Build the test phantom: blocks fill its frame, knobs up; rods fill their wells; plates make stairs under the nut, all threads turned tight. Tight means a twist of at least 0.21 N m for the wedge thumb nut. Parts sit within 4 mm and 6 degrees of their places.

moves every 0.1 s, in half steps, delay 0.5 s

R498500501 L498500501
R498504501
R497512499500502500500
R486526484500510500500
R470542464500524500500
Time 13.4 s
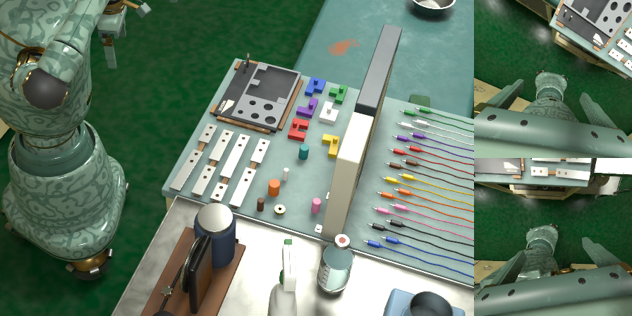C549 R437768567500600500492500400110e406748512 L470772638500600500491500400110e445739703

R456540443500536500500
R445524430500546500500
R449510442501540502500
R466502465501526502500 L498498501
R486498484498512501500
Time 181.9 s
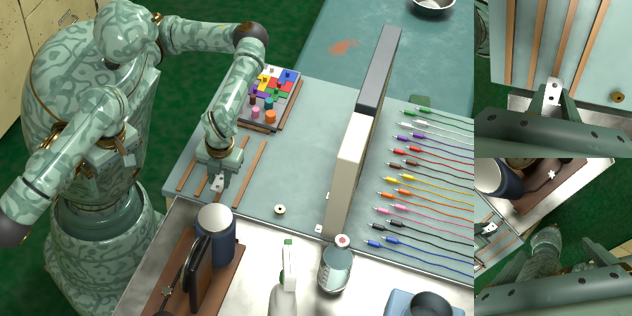C549 R446778472500600500432500427110e400760432 L500827512499600500594501465029e519767582

L521500592
L528500614
L529500624
L527500626
L523500624
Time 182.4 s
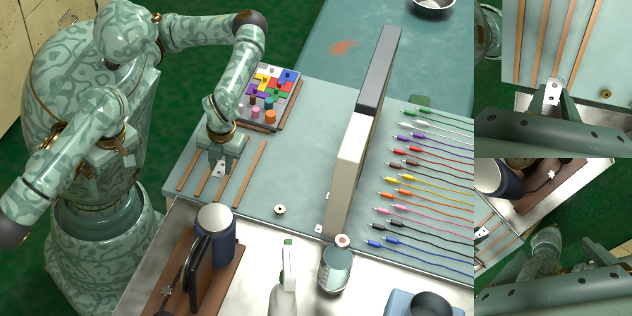C549 R446778472500600500432500427110e400760432 L502821519499600500594500465029e521763590

L523500626
L523500628
L521500626
L519498626
L517498626
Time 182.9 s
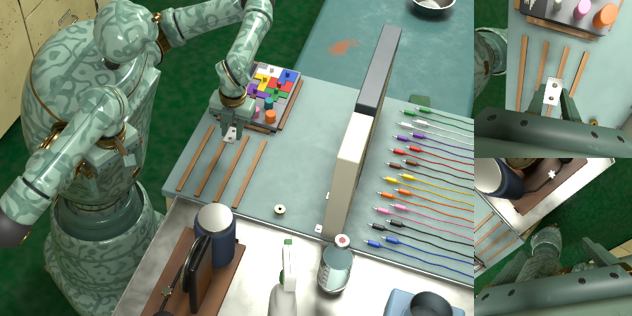C549 R446778472500600500432500427110e400760431 L510821551500600499594500465029e525764623

L515500627
L515500627
L513498627
L511498625
L511498619
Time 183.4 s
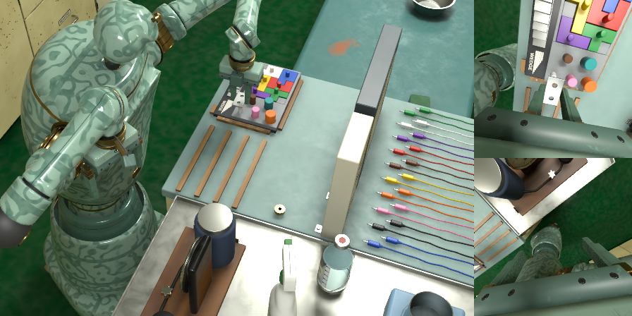C549 R446778472500600500432500427110e400760431 L516821585500600499594500465029e513770659

L510500607
L506502579
L503504546
L503508520
L501512508
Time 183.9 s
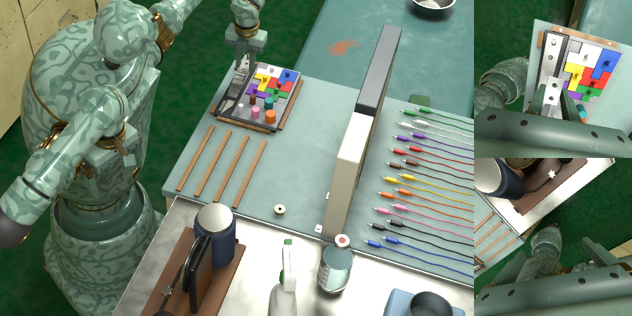C549 R446778472500600500432500427110e400760431 L519821619500600499594500465029e491787683

L500508502
hold
hold
hold
hold
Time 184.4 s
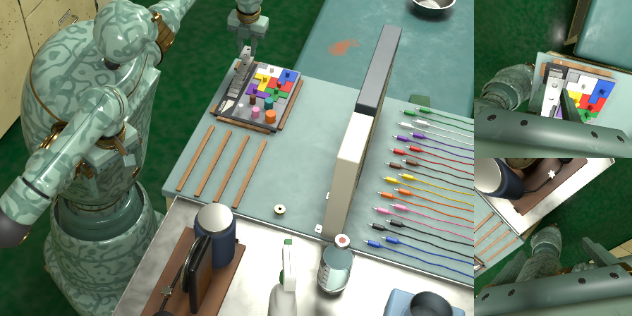C549 R446778472500600500432500427110e400760431 L521823631500600501594500465029e483794687

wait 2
L500500500500502500500
L500504500
L498506500
L498508500
L500512500
L500516500
L498518500
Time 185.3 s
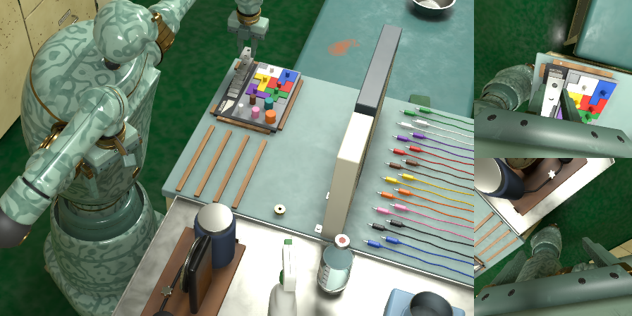C549 R446778472500600500432500427110e400760432 L521823631500600501593500464029e483794687

L498518500
L500514500
L500510502
L500508502498500500500
hold
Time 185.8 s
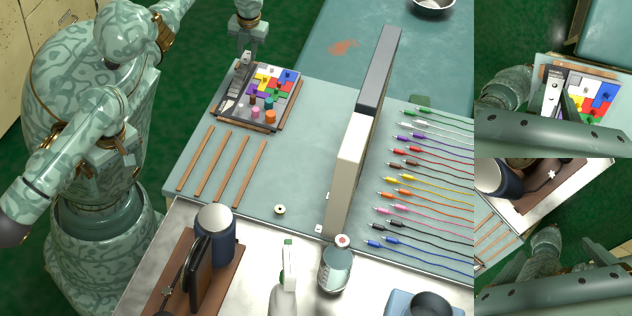C549 R446778472500600500432500427110e400760432 L521827631500600501593500464029e482796687

hold
hold
L500504502
L500498502
L500488502
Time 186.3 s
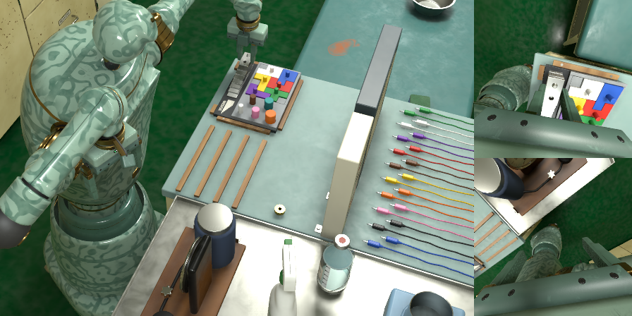C549 R446778472500600500432500427110e400760431 L520828631501600501593500464029e481796688

L498480500
L498476498
L500480500
L500486502
L500492500
L500496500
hold
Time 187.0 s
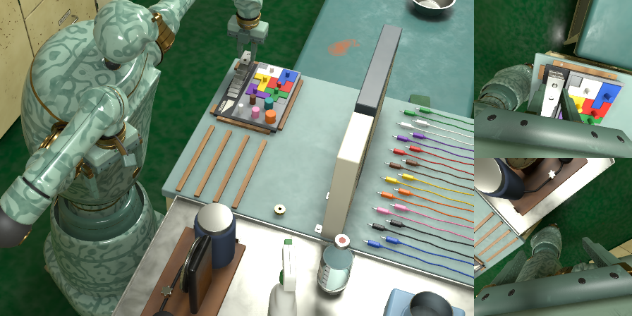C549 R446778472500600500432500427110e400760432 L520826631500600500593500464029e482795687

hold
hold
hold
hold
hold
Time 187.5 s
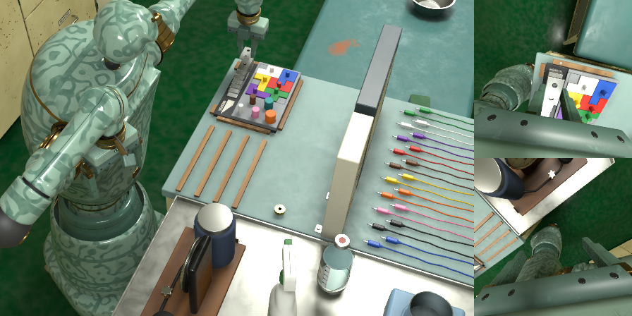C549 R446778472500600500432500427110e400760432 L521823631500600500593500464029e482794687

L498500500
L498504500
L498506500
L498508500
L498512500
L500514500
L500516500
L500518500
L498514500
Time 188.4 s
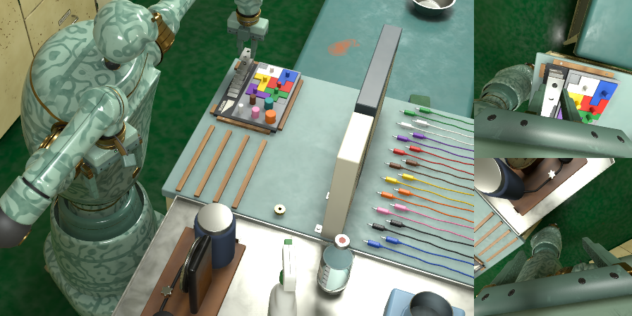C549 R446778472500600500432500427110e400760432 L520824631500600500593500464029e482795687

L498510500
hold
L498508500498502502500
hold
L498508500498500502500
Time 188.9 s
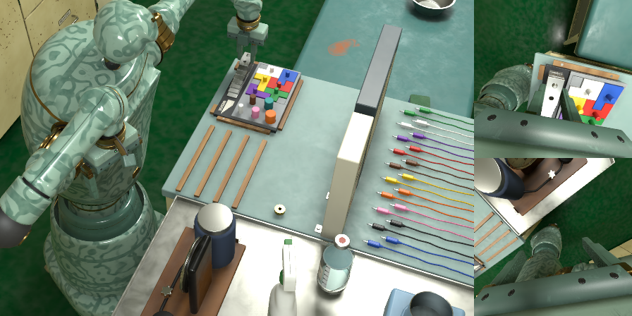C549 R446777472500600500432500427110e400760432 L520828631501600500593500464029e481796688

hold
L498504500
L498498500
L498488500
L498478500
L498476500
L500480500
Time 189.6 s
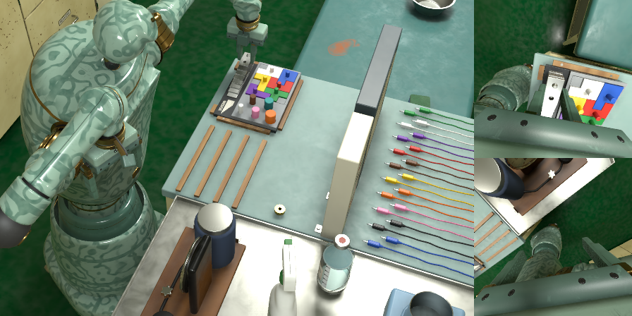C549 R446778472500600500432500427110e400760431 L520828631501600501593499464029e481796688

L500486500
L500492500
hold
hold
hold
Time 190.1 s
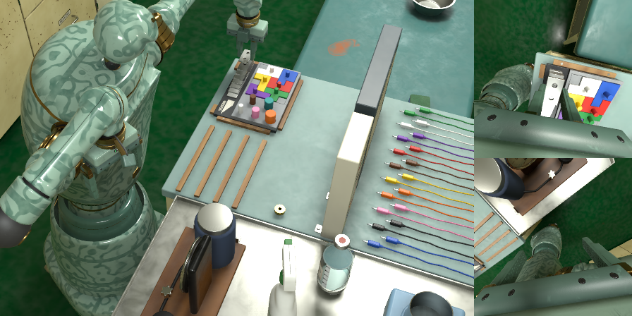C549 R446777472500600500432500427110e400760432 L520825631500600500593500464029e482795687

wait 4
L500500500498500500500
L500502500
L500506502
L498510502
L498512500
L500514500e496512498
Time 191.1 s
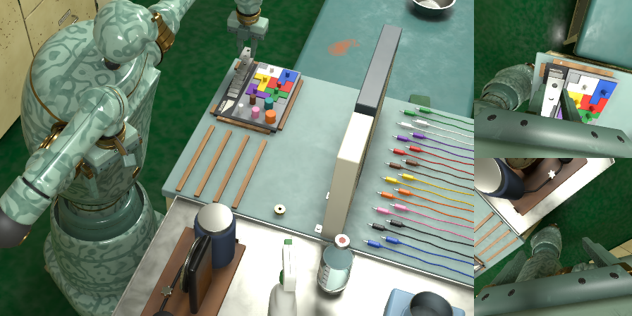C549 R446778472500600500432500427110e400760432 L520823631500600500593500464029e482794687

L500516500
L500516500498498500500
L498514500
L498510500500500500500
hold
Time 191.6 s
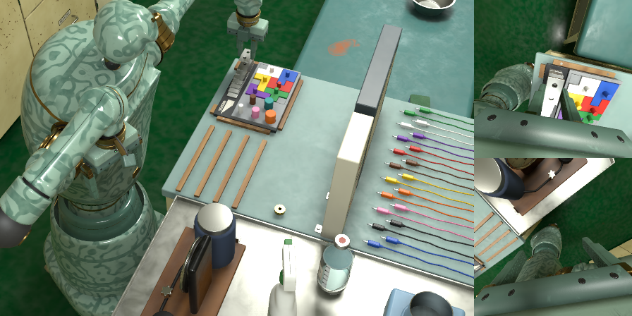C549 R446778472500600500432500427110e400760432 L520826631500600499593500464029e481796688

hold
L500500500
hold
L500500500500500500510
L500500500500500500506
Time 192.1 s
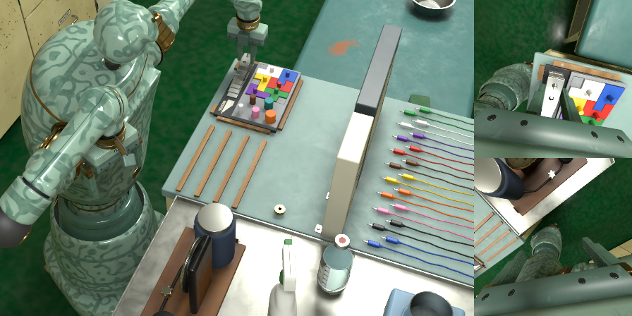C549 R446777472500600500432500427110e400760432 L520830631500600498593499464029e480798688

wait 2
L498498500
L498490500
L500482498
L501480486500492500500
L504480468500480500508
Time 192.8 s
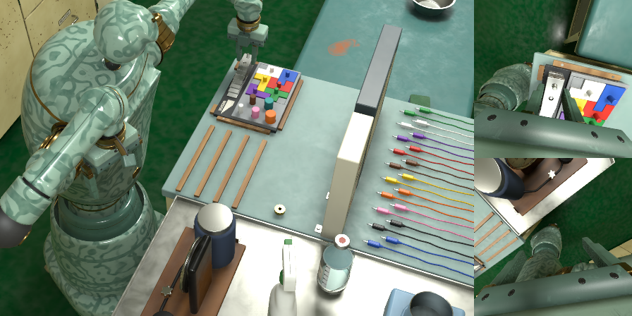C549 R446778472500600500432500427110e400760432 L521830631500600499593499464035e480798688

L511488437500462500500
L513496407500444500500
L514500389500432500500
L517500379500426500500
L517498373498424498500e591438406
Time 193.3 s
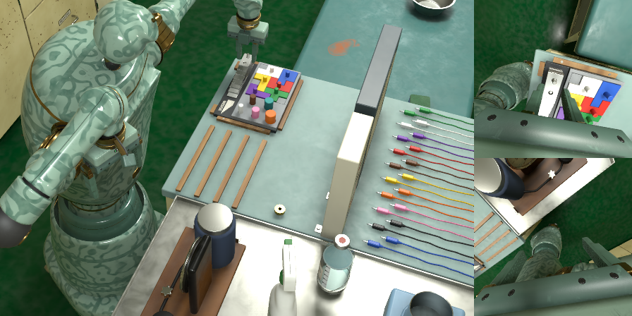C549 R446778472500600500432500427110e400760432 L521826628500600499596499471043e484794687

L517500375498426498500
L517500373498426500500
L517500373498426500500
L517498375498426498500
L517498375498424498500
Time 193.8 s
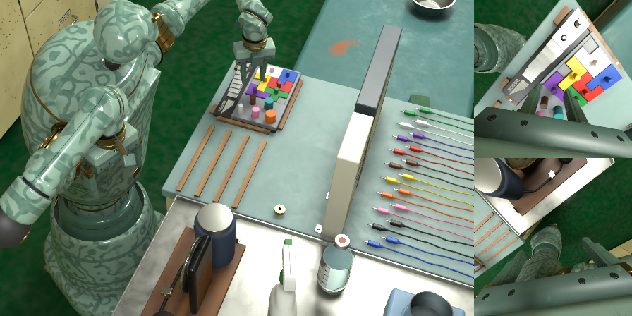C549 R446778472500600500432500427110e400760432 L525825598501600500595499532043e507776668

L517500375496424500500
L517500375496426500500
L519500373498426498500
L519500373498426498500
L517498373498424498500
